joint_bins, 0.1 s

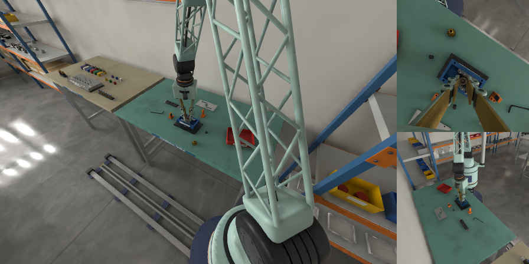R joints 0 35 114 0 31 28, 721 5 74, 0 0 -100, 46 89 0, 22. Torso joints 78. Base. Head -21 48. Camera 54 182 686, 63 -24 -74, -35 -94 0

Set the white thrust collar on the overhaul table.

128 126 127 128 131 128 25 128 128 128 128 128 128
